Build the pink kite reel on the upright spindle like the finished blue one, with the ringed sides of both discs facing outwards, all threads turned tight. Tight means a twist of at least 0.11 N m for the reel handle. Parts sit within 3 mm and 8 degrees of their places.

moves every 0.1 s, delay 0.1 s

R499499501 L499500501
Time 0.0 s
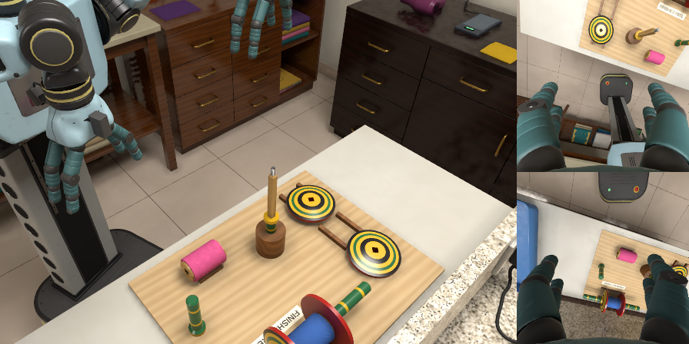C543 R440611370500600500551500586112t519434631i519566631m481566631r481434631e368570346 L503588439500600500449500414112t519566631i519434631m481434631r481566631e462553500

B502502498
B509509492
R500500501 B518518484
B526527476
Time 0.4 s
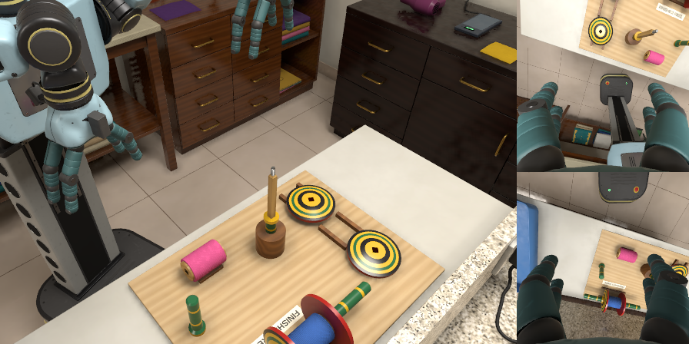C543 R440611369500600500553500585112t519434631i519566631m481566631r481434631e369570347 L504587437500600500448500415112t519566631i519434631m481434631r481566631e464554500

B534534470
B540540465
B545543461
B547545458
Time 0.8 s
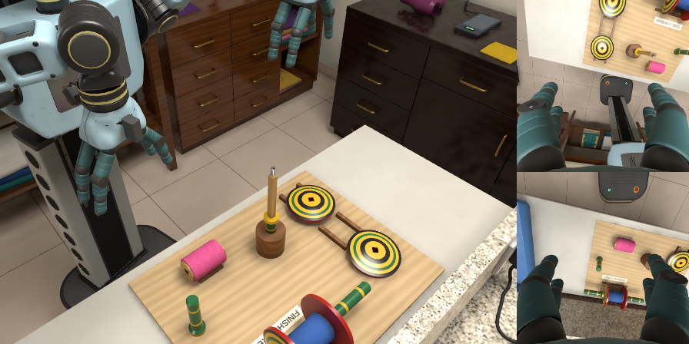C543 R453612368500600500560500580112t519434631i519566631m481566631r481434631e378570352 L524588430500600500440500420112t519566631i519434631m481434631r481566631e486554496

B547545458
B545544459
B542541462
B538537466
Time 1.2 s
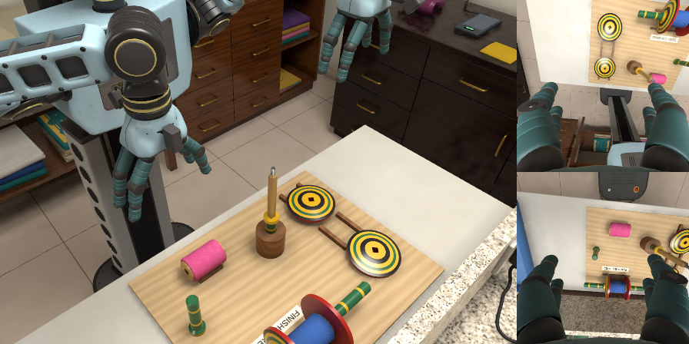C543 R468612364500600500570500572112t519434631i519566631m481566631r481434631e391570357 L545588417500600500431500428112t519566631i519434631m481434631r481566631e515554487

B531531473
B523523480
B514514487
hold
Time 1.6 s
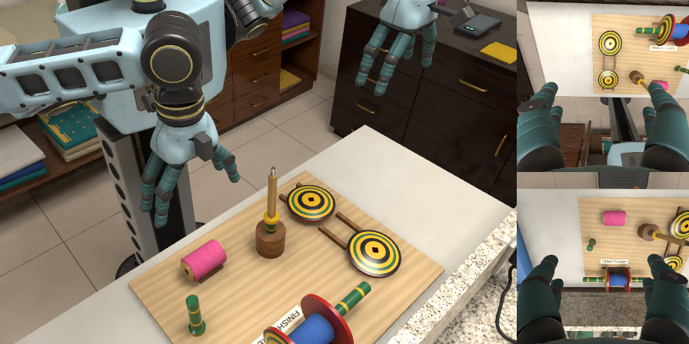C543 R477612361499600500575500566112t519434631i519566631m481566631r481434631e400570360 L558589408499600500425500433112t519566631i519434631m481434631r481566631e535553480

hold
hold
hold
hold
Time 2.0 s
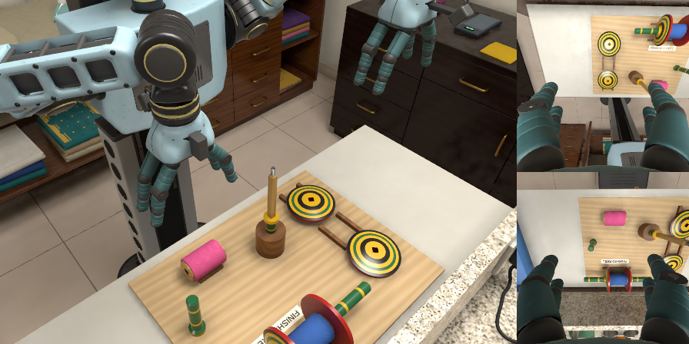C543 R475611361500600500575500566112t519434631i519566631m481566631r481434631e401570360 L557588407500600500425500434112t519566631i519434631m481434631r481566631e537553479

hold
hold
hold
hold
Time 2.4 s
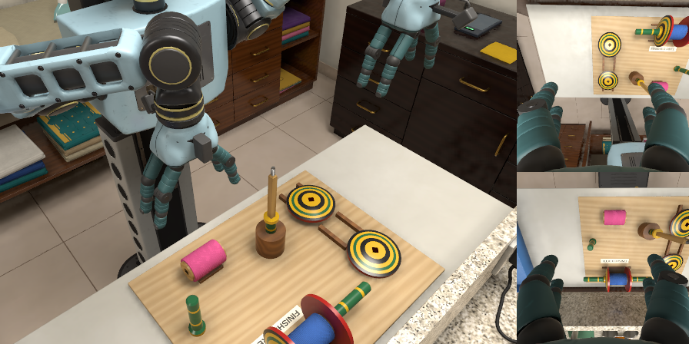C543 R477612360500600500575500566112t519434631i519566631m481566631r481434631e401570360 L558588407500600500425500434112t519566631i519434631m481434631r481566631e537554478

Lt500502499i500498499m500498499r500502499
Lt500510495i500490495m500490495r500510495
Lt500520489i500480489m500480489r500520489
Lt500524484i500475484m500475484r500525484
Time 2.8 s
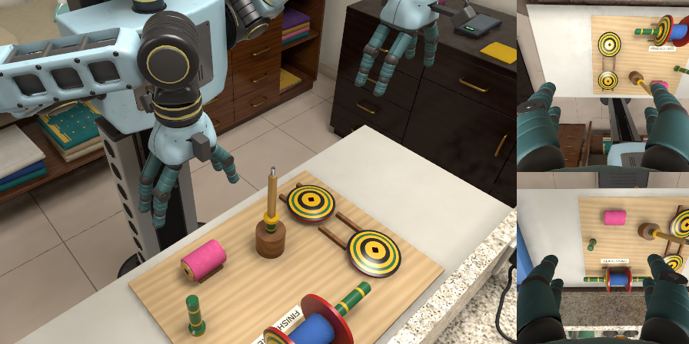C543 R476611361500600500575500566112t519434631i519566631m481566631r481434631e401570360 L558588407500600500425500434112t519572628i519429629m481429629r481571629e537554478

Lt500519487i500480486m500480486r500520486
hold
Li500495495m500495495r500505495
hold
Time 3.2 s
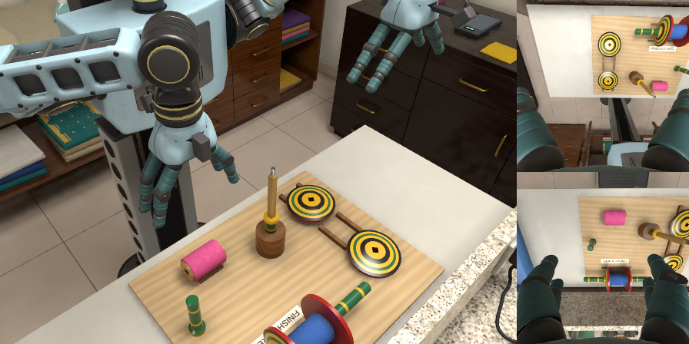C543 R476611361500600500575500566112t519434631i519566631m481566631r481434631e401570360 L558588407500600500425500434112t519594613i519407614m481407614r481593614e537553478

Rt500501500i500499500m500499500r500501500 Lt500499501i500501500m500501500r500499500
R500500501501496498500t500512500i500488500m500488500r500512500 L497507503501500500500t500487508i500513508m500513508r500487508
R500500502503489494500 L493519505502500500500i500513509m500513509r500487509
R500500503507478489500t500511500i500489500m500489500r500511500 L488536508504500500500i500513508m500513508r500487508
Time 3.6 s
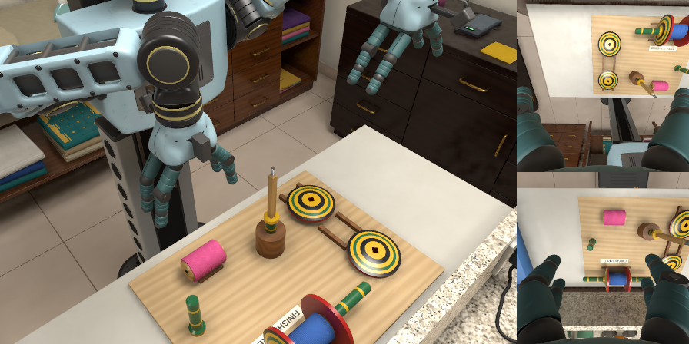C543 R476612361501600501574499568103t519441632i519560632m481560632r481440632e401570360 L557589407500600501425500434112t519587618i519413618m481413618r481588618e537554478

R501500504510468483500t500511499i500490499m500490499r500510499 L483551511506500500500t500489507i500512508m500512508r500488508e516511511
R501500505512460479500t500511500i500489500m500489500r500511500 L480562514506501500500t500488508i500511507m500511507r500489507e520515511
R502500505513455476500t500511500i500489500m500489500r500511500 L478568515506501500500t500488508i500506504m500506504e523521510
R503500506513453473500t500512500i500489500m500489500r500511500 L477570516505501500500t500494503i500506503m500506503r500494503e521521508
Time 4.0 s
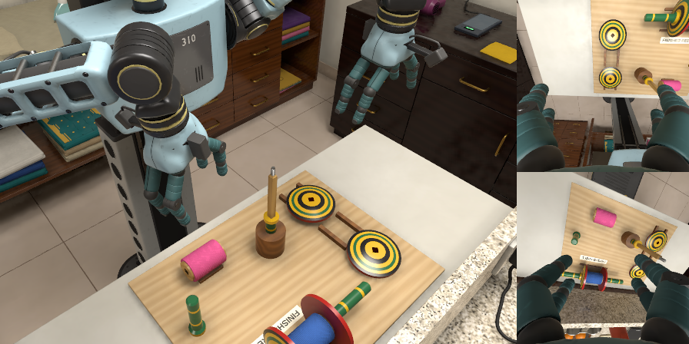C543 R477612362516598515544479587076t519455631i519547631m481547631r481453631e395576358 L552606410500600507425505434112t519573627i519426627m481426627r481574627e541556482

R503500506512452471500t500512500i500489500m500489500r500511500 L476571516e522524506
R503500506511452468500t500512500i500489500m500489500r500511500 L476572516t500493502i500513505m500513505r500488505e521525505
R503500506509453466500t500512500i500488500m500488500r500512500 L476572517t500499501i500503502m500503502r500498502
R504501506508455464500t500510500i500488500m500488500r500512500 L477571517498500500500t500491504i500514505m500514505r500486505
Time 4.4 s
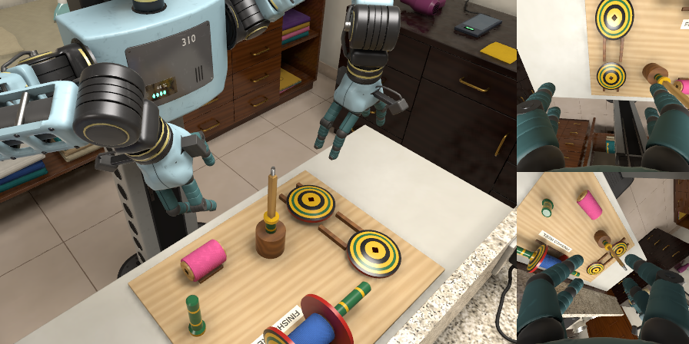C543 R479612364530586541485462591049t519469631i519535631m481535631r481465631e390585356 L545629415501599511425508435112t519566630i519434630m481434630r481566630e548563485

R504501507506457461500t500505500i500489500m500489500r500511500 L477571517497500500500t500502500i500497499m500497499r500503499e518528503
R504501507504460458500t500503500i500494500m500494500r500506500 L477571517495500501500e518530503
R504501507503464454500t500504499i500496499m500496499r500504499 L477570517493500501500e519536504
R504502508501470450500t500510497i500487496m500487496r500513496 L479563516493500501500t500502499e516534504
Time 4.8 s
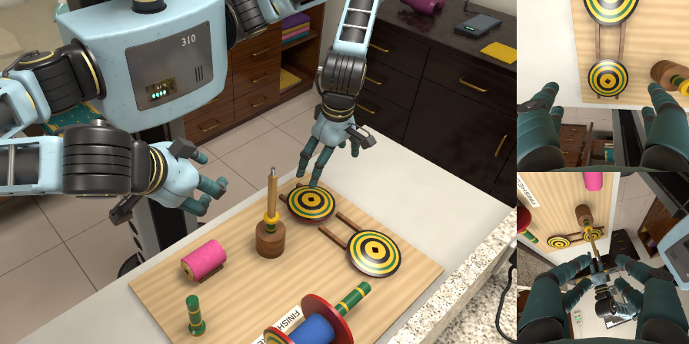C543 R480612367538567564431474568031t519477631i519524632m481524632r481476632e389593355 L538652420501600508425506435112t519567631i519434631m481434631r481566631e554571486

R504502508499475447500t500501500i500499500m500499500r500501500 L482553513493500501500e513531503
R504502509495481445500t500497501 L487536509e509524501
R504501509491485444500 L492520506
R504502510487490444500 L496508503498500500500
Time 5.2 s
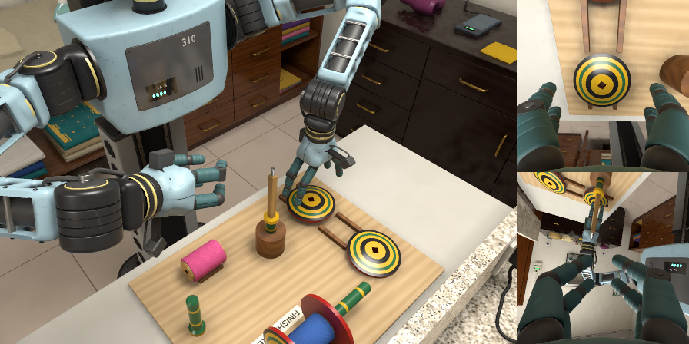C543 R482612369550541576413522545025t519479631i519521631m481521631r481479631e385601355 L532669423500600501425501434112t519568630i519432630m481432630r481568630e558581487

R504501510484495444500i500501500m500501500r500499500
R504502510482499445500
R505502510480503445500
R505502510480506447500
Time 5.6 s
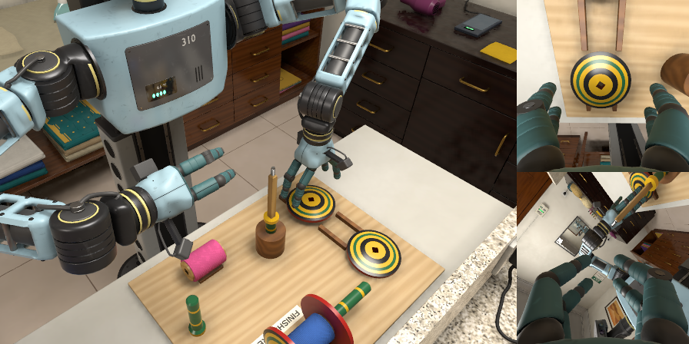C543 R484612372563517575442575531028t519478631i519522631m481522631r481478631e378607358 L532670423500600500425500434112t519568630i519432630m481432630r481568630e559583487

R505502510480509449500e485511509
R504501509482510456500
R503501508485509464500
R502501505489507475500
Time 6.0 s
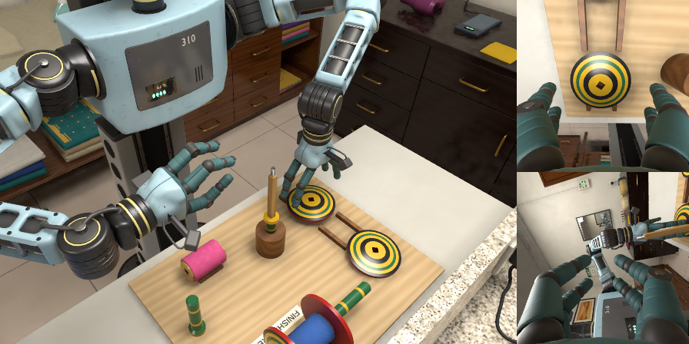C543 R486612375573494568493598516028t519478631i519522631m481522631r481478631e373611361 L532670423500600500425500434112t519568630i519432630m481432630r481568630e559583487

hold
hold
hold
hold
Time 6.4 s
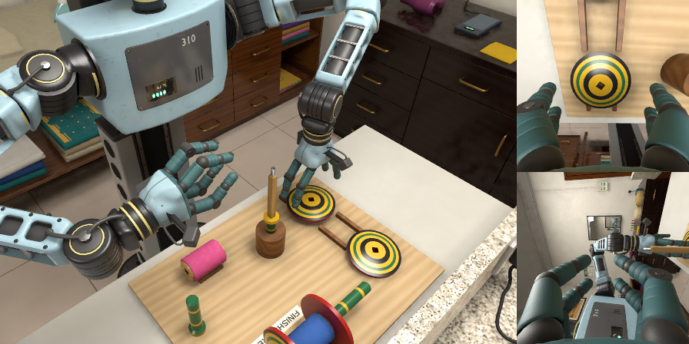C543 R486612375575486565510599509028t519478631i519522631m481522631r481478631e372613362 L532670423500600500425500434112t519568630i519432630m481432630r481568630e559583487

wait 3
R500499503 L500499502
hold
R499499503
R499499502
hold
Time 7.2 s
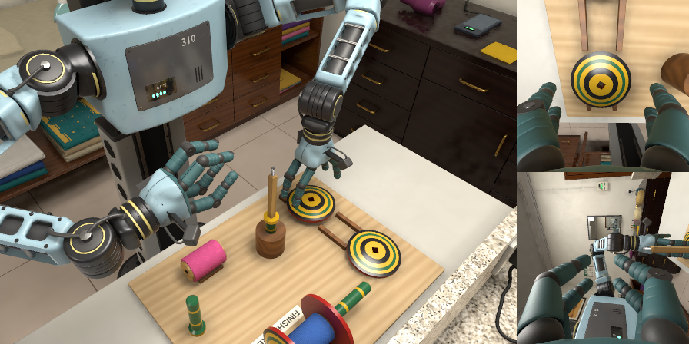C543 R486612376575486565510599509028t519478631i519522631m481522631r481478631e372613362 L532670424500600500425500434112t519568630i519432630m481432630r481568630e559583488

hold
L502510501
L503521502e504515497
L503530502500499501500e505523495
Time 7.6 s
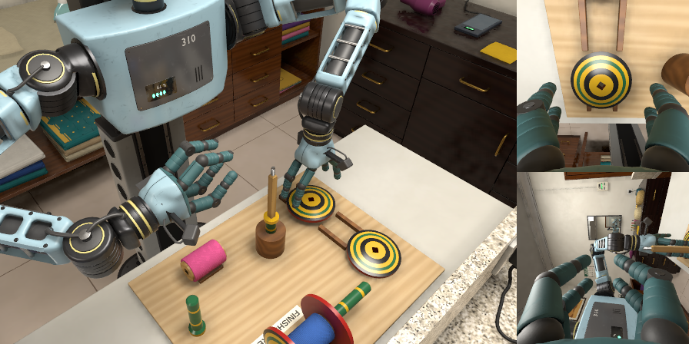C543 R486612376575486565510599509028t519478631i519522631m481522631r481478631e372613362 L532671424500600500425500434112t519568630i519432630m481432630r481568630e559583488

L502534501e505524494
L501531501
L500526501t500495501i500504501m500504501r500494501
L500517501t500488501i500510501m500510501r500488501
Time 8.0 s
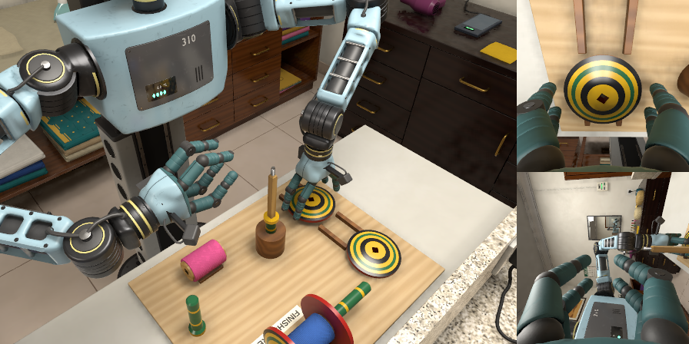C543 R486612376575486565510599509028t519478631i519522631m481522631r481478631e372613362 L533682424499600500425500434112t519568630i519432630m481432630r481568630e560590486

L500511501t500487501i500513501m500513501r500488501e501510498
Lt500488500i500513500m500513500r500488500e501508500
Lt500498501i500505502m500505502r500496502
Lt500495502i500511504m500511504r500491503
